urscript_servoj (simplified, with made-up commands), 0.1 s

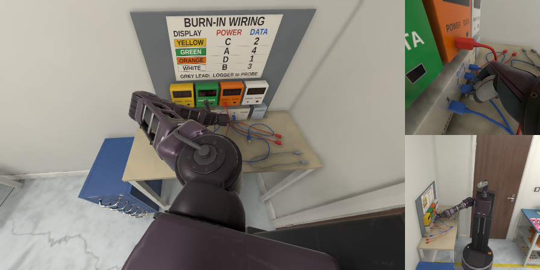R joints 77 34 134 99 -5 -13 -22, 76 -638 47, 12 -62 -78, -98 -20 1, 3, tips 10 28 104, 13 50 106, 6 38 53, -8 36 47, -19 35 43. Torso joints 692. Base. Head -78 52. Camera 65 -74 606, 13 -60 -79, -98 -21 0
servoj([1.3509, 0.6016, 2.3421, 1.7348, -0.0811, -0.2275, -0.3878])
rq_move(245)
set_thumb([0.010, 0.028, 0.104])
set_index([0.013, 0.050, 0.106])
set_middle([0.006, 0.038, 0.053])
set_ring([-0.008, 0.036, 0.047])
set_little([-0.019, 0.035, 0.043])
set_torso([0.692])
set_base([0.000, 0.000, 0.0000])
set_head([-1.3604, 0.9092])

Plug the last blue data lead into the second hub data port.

servoj([1.3513, 0.6115, 2.3419, 1.7002, -0.0874, -0.2080, -0.3903])
rq_move(255)
set_thumb([0.017, 0.061, 0.088])
set_index([0.021, 0.015, 0.086])
set_little([-0.018, 0.035, 0.043])
set_base([0.000, 0.000, 0.0003])
